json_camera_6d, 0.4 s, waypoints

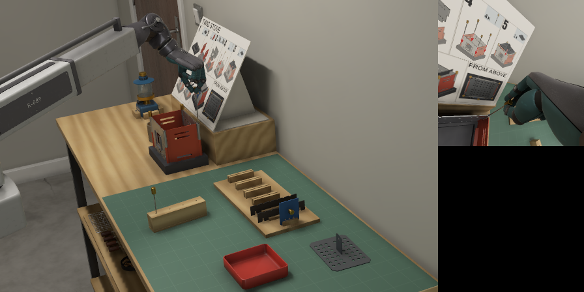R -76 -176 2232, 9 92 39, 98 -2 -18, 3, tips 15 40 122, 24 61 122, 6 56 122, -8 30 65, -17 31 58. Base. Camera 964, -9 -91 -39
{"arm": {"position": [-0.076, -0.176, 2.232], "rotation": [0.153, -0.403, 0.902, 0.984, -0.023, -0.178], "gripper": 0.003, "thumb": [0.015, 0.040, 0.122], "index": [0.024, 0.061, 0.122], "middle": [0.006, 0.056, 0.122], "ring": [-0.008, 0.030, 0.065], "little": [-0.017, 0.031, 0.058]}, "base": [0.000, 0.000, 0.000]}

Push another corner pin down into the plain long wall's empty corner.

{"arm": {"position": [-0.077, -0.137, 2.248], "rotation": [0.153, -0.403, 0.902, 0.984, -0.024, -0.178], "gripper": 0.000, "thumb": [0.014, 0.047, 0.119], "index": [0.023, 0.057, 0.121], "middle": [0.006, 0.053, 0.121], "ring": [-0.008, 0.029, 0.063], "little": [-0.016, 0.031, 0.059]}, "base": [0.000, 0.000, 0.000]}
